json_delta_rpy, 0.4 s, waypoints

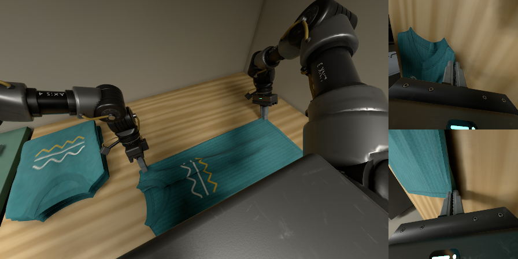R 416 -575 827, -48 -1 -88, 87 2 -48, 3. L 400 54 826, -48 -1 -88, 88 2 -48, 3. Base. Head -25 51. Camera 119 -33 1332, 57 -27 -77, -42 -91 0

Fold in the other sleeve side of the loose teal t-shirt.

{"right": {"position": {"x": 2.7, "y": 1.0, "z": 0.0}, "rotation": {"roll": 0.0, "pitch": 0.1, "yaw": 0.0}, "grip": 0.00}, "left": {"position": {"x": 4.5, "y": 0.1, "z": 0.0}, "rotation": {"roll": 0.0, "pitch": 0.1, "yaw": 0.0}, "grip": 0.00}, "base": {"forward": 0.4, "left": 0.0, "turn_left": 0.0}}
